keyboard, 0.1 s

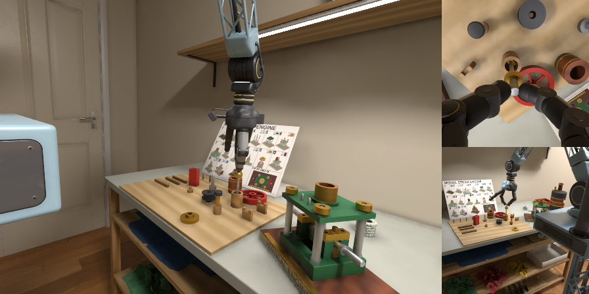R 64 140 659, -1 100 7, -4 -7 100, 8, tips 0 -17 176, 30 124 158, 0 14 178, -30 124 158. Camera 1096, 1 15 99, 100 -5 0

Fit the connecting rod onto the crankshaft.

> r7 k1 q1 x8 thumb 0 9 -6 index 0 -1 1 middle 0 -11 -10 ring 0 -3 3
